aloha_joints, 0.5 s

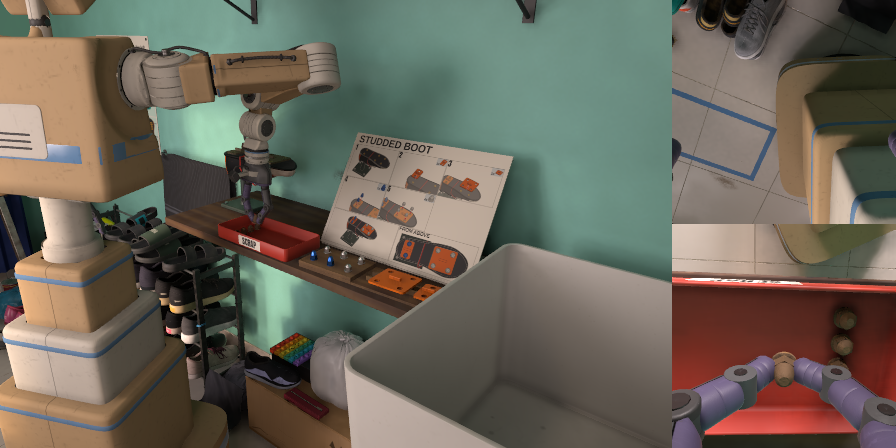R joints 104 64 -123 134 -67 -9 91, 256 -343 815, 0 6 -100, 43 90 6, 8, tips 0 -13 145, 0 12 146. L joints 3 16 -35 120 34 -115 94, 272 218 727, 0 0 -100, 0 -100 0, 126, tips 0 75 146, 0 -74 147. Torso joints 460. Base. Camera -911 -860 1269, 91 24 -35, 26 -97 0
[0.047, 0.282, -0.609, 2.089, 0.598, -2.005, 1.642, 1.00, 0.000, 0.075, 0.146, 0.000, -0.074, 0.147, 1.819, 1.117, -2.139, 2.339, -1.173, -0.159, 1.597, 0.06, 0.000, -0.013, 0.145, 0.000, 0.012, 0.146, 0.460, 0.000, 0.000, 0.000]

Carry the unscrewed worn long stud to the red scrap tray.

[0.050, 0.284, -0.609, 2.093, 0.597, -2.011, 1.645, 1.00, 0.000, 0.075, 0.146, 0.000, -0.074, 0.147, 1.758, 1.046, -2.146, 2.322, -1.166, -0.229, 1.644, 0.00, 0.000, 0.005, 0.137, 0.000, -0.014, 0.132, 0.459, 0.000, 0.000, 0.000]
